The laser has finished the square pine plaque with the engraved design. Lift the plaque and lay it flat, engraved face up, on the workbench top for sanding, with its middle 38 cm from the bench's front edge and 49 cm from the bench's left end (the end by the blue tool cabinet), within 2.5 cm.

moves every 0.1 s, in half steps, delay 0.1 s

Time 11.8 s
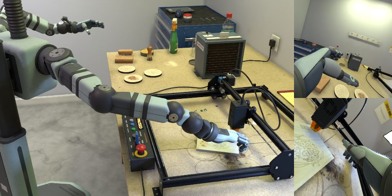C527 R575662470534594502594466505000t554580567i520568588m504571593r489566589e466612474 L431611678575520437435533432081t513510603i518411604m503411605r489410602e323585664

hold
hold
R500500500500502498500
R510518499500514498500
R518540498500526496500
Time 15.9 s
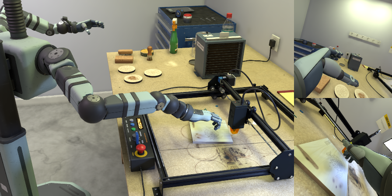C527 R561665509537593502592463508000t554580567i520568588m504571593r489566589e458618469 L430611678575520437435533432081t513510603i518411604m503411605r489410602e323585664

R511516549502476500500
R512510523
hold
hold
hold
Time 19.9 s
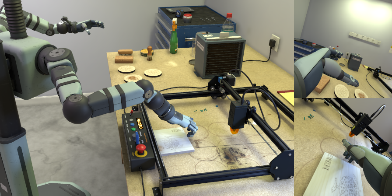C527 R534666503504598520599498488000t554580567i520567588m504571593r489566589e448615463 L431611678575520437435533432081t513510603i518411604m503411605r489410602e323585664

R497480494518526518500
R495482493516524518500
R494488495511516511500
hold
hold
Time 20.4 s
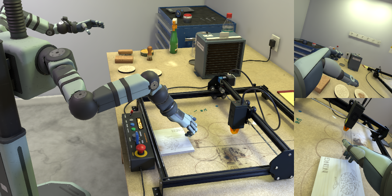C527 R534662503497595532594513470000t554580567i520567588m504571593r489566589e452613465 L431611678575520437435533432081t513510603i518411604m503411605r489410602e323585664

hold
Rt502498501i500501502
Rt510483511i499505510m500502503r500501501
Rt506457527i499514516m500508508r500507507
Rt483434535i499522512m500513510r500515511
Rt452428525i499514505m500512507r501517510
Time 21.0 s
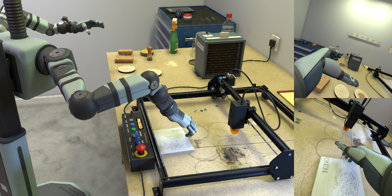C527 R534662503497595532595513470012t563554586i519579602m504577599r489571594e452613465 L431611678575520437435533432081t513510603i518411604m503411605r489410602e323585664

Rt458450511r501514506
Rt471472499m500506501
Rt489488497m500504501r500504501
Rt494495499r500503500
hold
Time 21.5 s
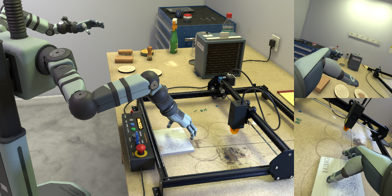C527 R534662503497595532595513470081t515491604i518586605m504589605r490589602e452613465 L431611678575520437435533432081t513510603i518411604m503411605r489410602e323585664

hold
Rt499500500
R500496502
R502496504
R502502502
R500508500
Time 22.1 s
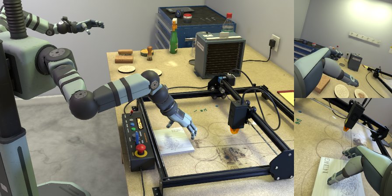C527 R534662503497595532595513470081t513490603i518586605m504590605r490590602e453612465 L431611678575520437435533432081t513510603i518411604m503411605r489410602e323585664

R498510500
R496510500
R498510500
R498510500
R498510500
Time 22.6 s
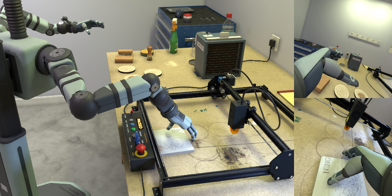C527 R535665503497595532595513470081t512490603i518586605m504590605r490590602e453613465 L431611678575520437435533432081t513510603i518411604m503411605r489410602e323585664

R496510500
R498510500
R498498500
Rr499499500
hold
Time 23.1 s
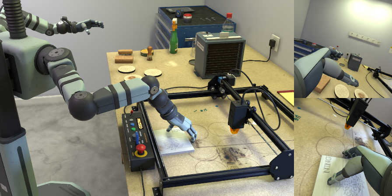C527 R534666503498595531595512470081t512490603i518586605m504590605r490591602e452613465 L430611678575520437435533432081t513510603i518411604m503411605r489410602e323585664

hold
hold
hold
R484498496
R470498495
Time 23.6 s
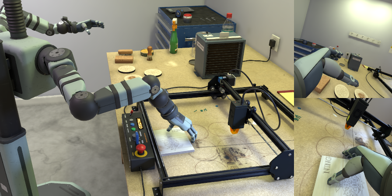C527 R535666503497595532595513470081t513490603i518586605m504590605r489590602e452613465 L431611678575520437435533432081t513510603i518411604m503411605r489410602e323585664

R469498493
R476498496
R486498497r500498501
Rr499495502
Rr498493503
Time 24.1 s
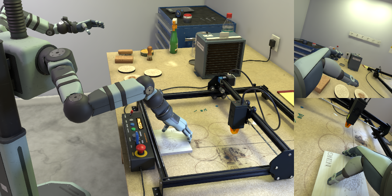C527 R530666503497595532595513471081t513490603i518586605m504590605r491595600e448614463 L431611678575520437435533432081t513510603i518411604m503411605r489410602e323585664

Rr498492503
R494498497r498491503
Rm499499500r498490503e502476498
Rr498489503e500458496
R492498499r497489503e502444498
Rr497489503e502442500
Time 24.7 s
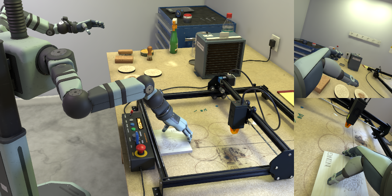C527 R530666502497595532595513471081t513490603i518586605m503590605r491594601e448607463 L431611678575520437435533432081t513510603i518411604m503411605r489410602e323585664

R492500501500502502500r497488503e504446502
Re509446507
Rm501500500r497487503e507440509
Rr498486503e511444513
R490498501e511446515
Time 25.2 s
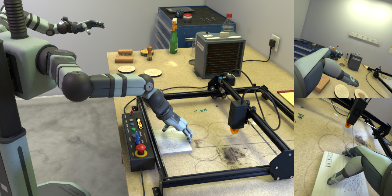C527 R530666502497595532595513471081t513490603i518586605m504589605r490593601e449593464 L431611678575520437435533432081t513510603i518411604m503411605r489410602e323585664

Rr498485504e512450517
R488500501500502502500e514450520
Rr498484504e516450524
R490500501r499483504e517452526
Rr499482504e517454528
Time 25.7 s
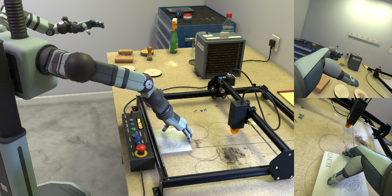C527 R530666502497595532595512471081t512490603i518586605m504589605r489593601e451582468 L431611678575520437435533432081t513510603i518411604m503411605r489410602e323585664

R490500501e519456530
R488500503498502504500r499482503e523462532
R490498503489500509500r499481503e525472531
R492492503483500512500
R491482505480500516500r499481503
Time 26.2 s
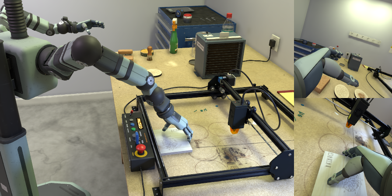C527 R531665502495596527595513471081t512490603i518586605m504589605r489592601e456572475 L431611678575520437435533432081t513510603i518411604m503411605r489410602e323585664

R489472505480500516500
R488468503480502516500r500481503
R486466503482504516500
R485464505484508520500e524474541
R485466505486510523500r499481504e527474547
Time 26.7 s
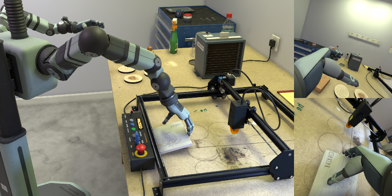C527 R530657502483598511593519468081t512489603i518587605m504589605r490591601e460567482 L431611678575520437435533432081t513510603i518411604m503411605r489410602e323585664

R487470505486514523500
R487474505487516525500r499481504
R489480505485516529500r499481503
R489488505485512529500
R487494505483508528500e545496575
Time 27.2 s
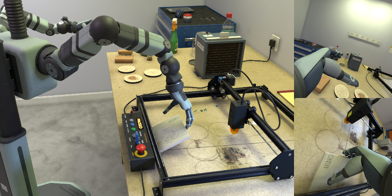C527 R530649503463593499583532455081t512489603i518587605m504589605r490589602e470562497 L431611678575520437435533432081t513510603i518411604m503411605r489410602e323585664

R485500505483500526500e538490582
R482504502482492522500e530490577
R480508500482484518500e520492562
R476508498484478515500
R476506496485476513500r499483503
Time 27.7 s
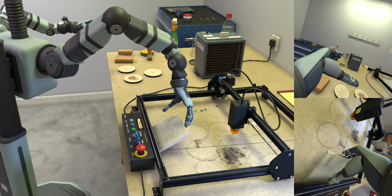C527 R529648503452586481582536457081t512489603i518587605m504589605r489589602e475559512 L431611679575520437435533432081t513510603i518411604m503411605r489410602e323585664

R477506494487474513500
R479506492488472515500
R481506492490474515500
R481504490492474515500r501485503
R483502488500474518500r502486502
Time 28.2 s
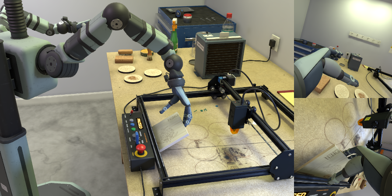C527 R527647501453577456588541477081t512489603i518587605m504589605r487587603e475557518 L431611678575520437435533432081t513510603i518411604m503411605r489410602e323585664

R485498484510474523500r502488502
R488494483519478526500i500502499
R490494483525484529500r502490502
R492494483527490529500r503492502
R494498483529496531500t500502501i499500500m500498500r503499500
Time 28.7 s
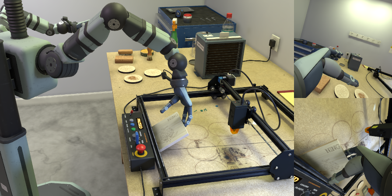C527 R527645499449574457582557499081t512489603i518589604m504589605r487584604e474557515 L431611678575520437435533432081t513510603i518411604m503411605r489410602e323585664

R491502485531504531500t500505501i500497501r502499499
R491506485531512529500t500508502i500494502m500497501
R489508487529516527500r502498500
R485510490522516524500
R494502497511508511500t500504501i500497501m500498500
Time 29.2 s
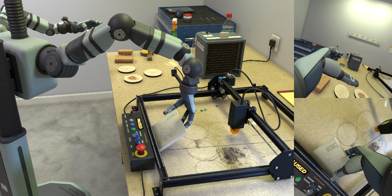C527 R526646496431569478568572512076t512497605i518584606m504587606r490584603e479565513 L431611678575520437435533432081t513510603i518411604m503411605r489410602e323585664

R498500500504504504500t500505501i500497500m500497499
Rt500505501i500497501m500497500
Rt500506501i500496501m500497500
Rt500507500i500495500m500497500r500499500
Rt500507500m500497500
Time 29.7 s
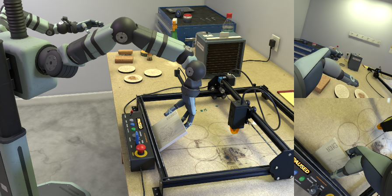C527 R526646496428567482566574512062t512506607i518578607m504582606r490583603e481568513 L431611678575520437435533432081t513510603i518411604m503411605r489410602e323585664

R496498500t500506500i500496500m500497500
R496500500502502502500t501506500i500496500m500496500r500499500
R494502501503506508500t501507499i500495500m500496500
R494504501503508510500t500507499i500495500m500497500r500498500
R494504501501506508500t500507498i500495499m500496499
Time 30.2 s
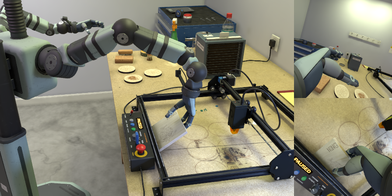C527 R526646497425564485563577512047t513515606i518572607m504577606r490582603e482569514 L431611678575520437435533432081t513510603i518411604m503411605r489410602e323585664

R492504501499502506500t500507498i500494499m500495499r500498500
R490504501t500492499i500498498m499493500r500488500
R490504501500500502500t499487500i500503499m499498501r500492500
R490504501t499492500i500501499m500497501r500491500
R494504501t500496500i500500499m500498500r500497500
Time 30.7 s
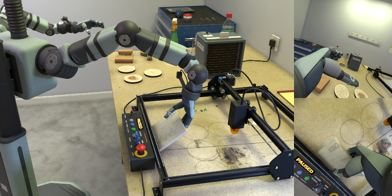C527 R524648497422561486560579510047t513511605i518570605m503571605r490572603e484571515 L431611678575520437435533432081t513510603i518411604m503411605r489410602e323585664

R498502500500498502500i500499500m500499500r499500500
R498502500t500502500m500497500r499498500
R498502500500500498500t500504500i500497501m500498500r500494500
R498502500t501512498i500493500m500496499
R500500500t501521496i500488499m500494499
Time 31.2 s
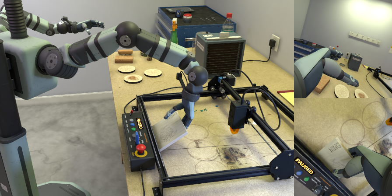C527 R525649497422561486560579511043t513513605i518568605m503568606r489567603e484572515 L431611678575520437435533432081t513510603i518411604m503411605r489410602e323585664

R500500500t501521495i500487498m500492498r500496499
R500500500500500498500t502520493i500486497m500492498r500495499e500496504
R500502500t501507497i500493498m500496499e498494504
Rt500505498i500495499m500498500r500497500
R498502500t500505498i499494498m500499500r500497500
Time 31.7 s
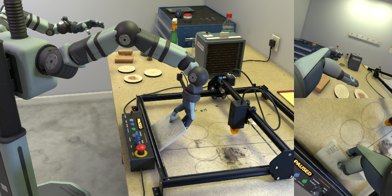C527 R525650497422562486561579511009t514535599i518555603m503559603r490560602e484571515 L431611678575520437435533432081t513510603i518411604m503411605r489410602e323585664

R502504500500500498500t501512496i499487497m500492499r500497500
R502504500m500492499r500497499
Rt501512495i500486496m500493499r500497499
R502494500t502515493i500485495m500493498r500497500
R508488503i500485495
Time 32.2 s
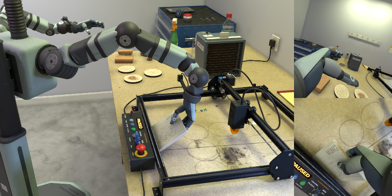C527 R526651498423562486561578511006t514536600i517554604m503554604r490556601e484572515 L431611678575520437435533432081t513510603i518411604m503411605r489410602e323585664

R524478504t502516493
R536466506t502517492m501493498r500497500
R545454513i499485495
R544446521
R533440527t502518491i499484494m500492498r500497499
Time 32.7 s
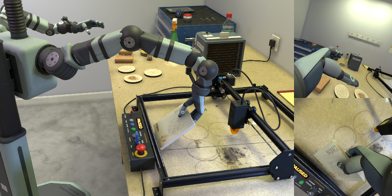C527 R535643500423562486561578511005t514535601i517553605m504553604r490554602e487577520 L431611678575520437435533432081t513510603i518411604m503411605r489410602e323585664

R521438532
R510452525
R501476512
Rt502520490i501483494
hold
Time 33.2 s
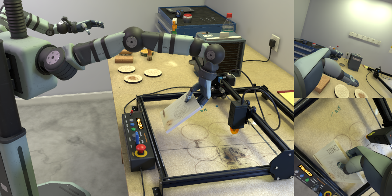C527 R540632506423563486562578511005t514535601i516553605m503552605r490552601e489579525 L430611679575520437435533432081t513510603i518411604m503411605r489410602e323585664

hold
Rt501520490r500500501
hold
R494496499
Rr500497499
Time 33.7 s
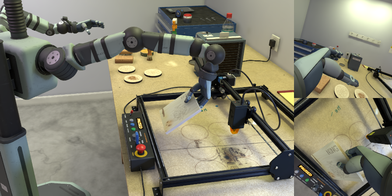C527 R540632506423562486561578511005t514535602i519553605m503553605r489553602e489579525 L431611678575520437435533432081t513510603i518411604m503411605r489410602e323585664

hold
hold
R496496498502508502500
R496496498504516502500e501508486
R494494497506526505500
